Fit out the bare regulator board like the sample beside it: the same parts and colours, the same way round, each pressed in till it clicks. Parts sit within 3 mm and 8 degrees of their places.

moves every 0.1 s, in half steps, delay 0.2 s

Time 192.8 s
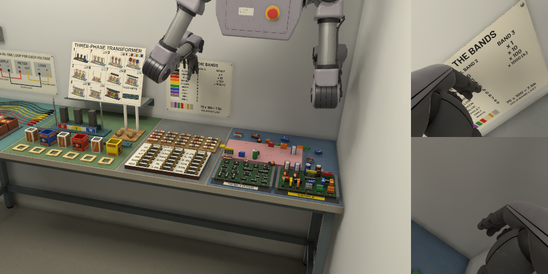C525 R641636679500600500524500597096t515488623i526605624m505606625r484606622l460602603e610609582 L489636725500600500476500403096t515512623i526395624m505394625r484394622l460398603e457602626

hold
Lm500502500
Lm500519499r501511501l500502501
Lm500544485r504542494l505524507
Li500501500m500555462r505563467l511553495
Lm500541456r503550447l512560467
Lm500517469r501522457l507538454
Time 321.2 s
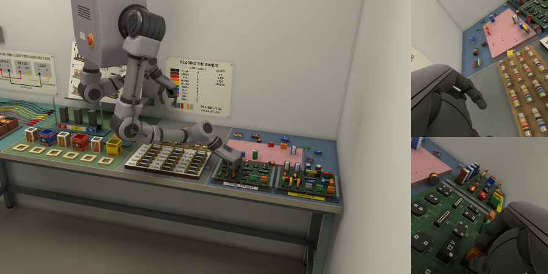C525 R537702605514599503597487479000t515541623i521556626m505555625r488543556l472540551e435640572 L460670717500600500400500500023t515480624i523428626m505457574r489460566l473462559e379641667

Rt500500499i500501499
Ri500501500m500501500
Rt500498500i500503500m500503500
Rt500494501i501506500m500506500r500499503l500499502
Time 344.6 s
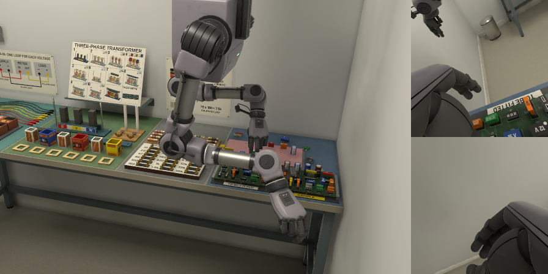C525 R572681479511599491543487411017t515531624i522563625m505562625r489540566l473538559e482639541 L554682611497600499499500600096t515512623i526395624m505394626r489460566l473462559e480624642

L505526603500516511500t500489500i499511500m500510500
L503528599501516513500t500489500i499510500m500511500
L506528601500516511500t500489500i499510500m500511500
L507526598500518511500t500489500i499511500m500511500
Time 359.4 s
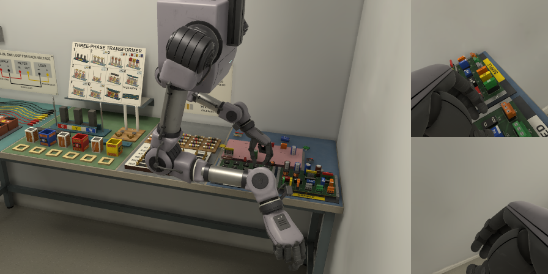C525 R564681453511599491543487411017t515531624i522563625m505562625r489540566l473538559e474639515 L563689609500598480404505527023t515472624i522434625m505435626r489460566l473462559e467611641

L500488500
hold
hold
B500502500
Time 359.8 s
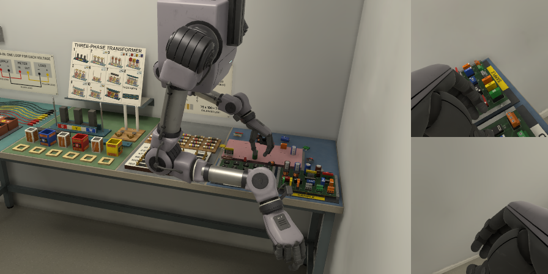C525 R564681453511599491543487411017t515531624i522563625m505562625r489540566l473538559e474639515 L563681609500598480404505527023t515472624i522434625m505435626r489460566l473462559e466608645

B500510500
B500523500
B500534500
B500534500
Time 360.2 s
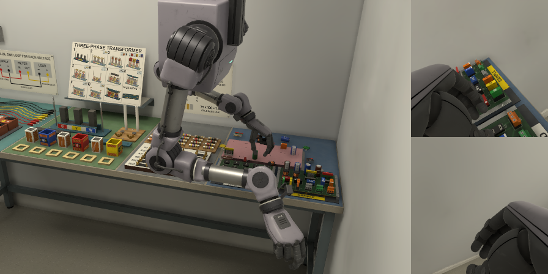C525 R564681455511599491544487411017t515531624i522563625m505562625r489540566l473538559e475639516 L563682610500598479404505527023t515472624i522434625m505435626r489460566l473462559e467608646

B501522500
hold
hold
hold
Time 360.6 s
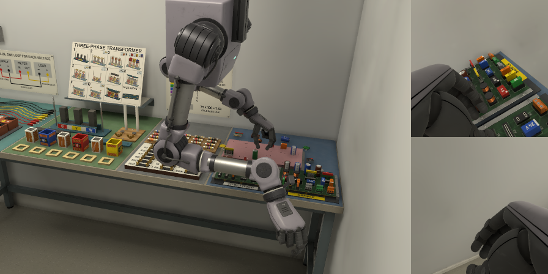C525 R568682468511599492543488411017t515531624i522563625m505562625r489540566l473538559e479639529 L567681623500598480404505527023t515472624i522434625m505435626r489460566l473462559e470608658

hold
hold
hold
hold
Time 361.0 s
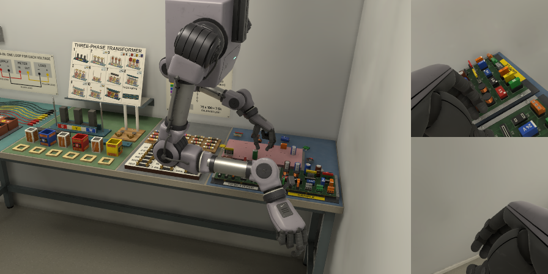C525 R568681466511599491543487411017t515531624i522563625m505562625r489540566l473538559e479639528 L567681622500598480404505527023t515472624i522434625m505435626r489460566l473462559e470608658

hold
L515504519500516500500t500503500i500498500m500497500
L529508540500530500500
L539508553503536501500t500502500
L537510549503538501500
